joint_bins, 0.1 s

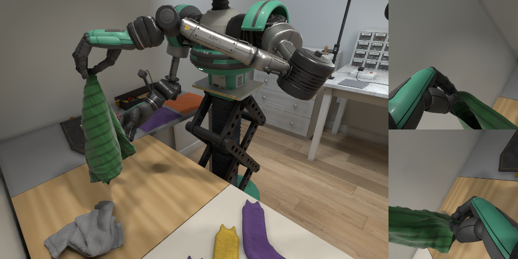R joints 16 12 -45 115 -29 -72 146, 513 7 971, 75 59 -30, 48 -80 -36, 0, tips 14 50 120, 20 57 126, 4 54 125, -12 50 122, -27 53 109. L joints 75 49 -56 109 60 -44 23, 578 60 1193, 45 -35 -82, -65 51 -57, 0, tips 15 -48 121, 18 -59 125, 4 -57 125, -12 -52 122, -28 -53 109. Torso joints 303. Base. Camera 772 616 1330, -59 -63 -50, -71 70 -5

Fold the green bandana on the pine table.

128 128 128 128 128 128 128 0 128 128 128 128 128 128 128 128 128 128 128 128 128 128 128 128 128 128 128 128 128 128 0 128 128 128 128 128 128 128 128 128 128 128 128 128 128 128 128 128 128 128
